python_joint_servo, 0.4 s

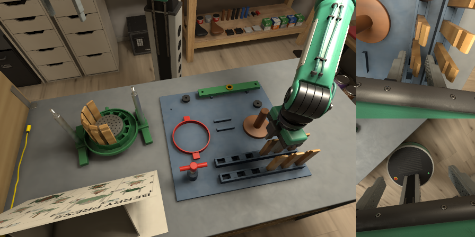R joints 93 42 -80 132 -80 97 -90, 402 -135 330, 0 0 -100, 0 -100 0, 110. L joints 91 72 -113 80 95 -68 -56, 555 608 116, -1 0 -100, 88 47 -1, 34. Torso joints 760. Base. Camera 922 426 684, -53 -18 -83, -30 95 -2
right.servo_j([1.624, 0.732, -1.401, 2.295, -1.405, 1.698, -1.564])
right.gripper.move(0.110)
left.servo_j([1.588, 1.262, -1.979, 1.391, 1.653, -1.192, -0.970])
left.gripper.move(0.034)
torso.move(0.760)
base.move(0.000, 0.000, 0.000)

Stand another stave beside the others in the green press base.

left.servo_j([1.587, 1.261, -1.978, 1.390, 1.654, -1.192, -0.971])
left.gripper.move(0.007)
